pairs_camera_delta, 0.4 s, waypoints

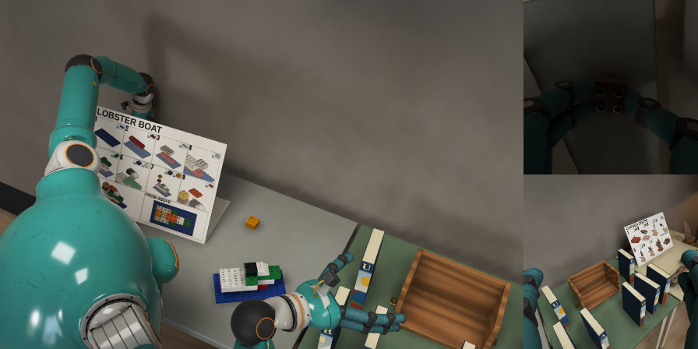R 186 199 1130, 85 -13 52, 46 65 -60, 126, tips 0 -75 146, 12 74 147, -12 74 147. L -390 -102 2128, -12 72 68, 61 -48 62, 25, tips 0 20 145, 12 -22 146, -12 -22 146. Base. Camera 1439, 6 -73 -68

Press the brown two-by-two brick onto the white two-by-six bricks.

R: position x=+0 y=+0 z=+0 | L: position x=+30 y=-56 z=-91 rotation rx=+4.3 ry=+19.8 rz=+17.4 grip=-15 thumb thumb_x=+0 thumb_y=-31 thumb_z=-16 index index_x=+0 index_y=+27 index_z=-11 middle middle_x=+0 middle_y=+26 middle_z=-11 | base forward=+0 left=+0 turn_left=+0.0
